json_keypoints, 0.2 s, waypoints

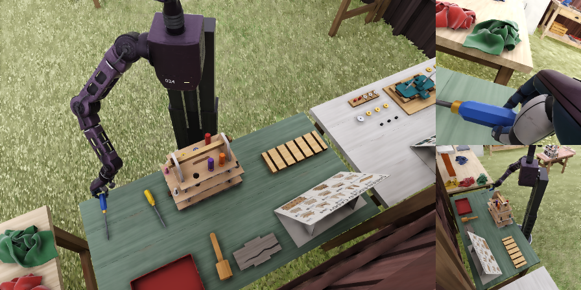R 447 -352 84, 32 8 -95, 25 -97 1, 11, tips 12 22 104, 13 55 105, 5 37 55, -8 35 49, -18 34 45. Base. Camera 822 197 1300, -50 -3 -87, -9 100 1
{"arm": {"points": [409.2, -361.4, 197.7, 443.4, -337.2, 84.2, 451.2, -367.5, 84.4], "thumb": [12.3, 22.1, 104.3], "index": [12.8, 55.3, 105.5], "middle": [5.1, 36.8, 55.0], "ring": [-8.3, 35.3, 49.4], "little": [-18.0, 34.4, 44.8]}, "base": [0.0, 0.0, 0.000]}

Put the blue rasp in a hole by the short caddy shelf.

{"arm": {"points": [412.3, -361.1, 233.7, 454.7, -340.3, 123.0, 459.7, -359.7, 123.0], "thumb": [13.7, 30.1, 102.7], "index": [13.8, 47.2, 103.4], "middle": [5.1, 36.8, 54.9], "ring": [-8.4, 34.8, 49.6], "little": [-17.6, 34.4, 44.7]}, "base": [-0.2, 0.2, 0.000]}
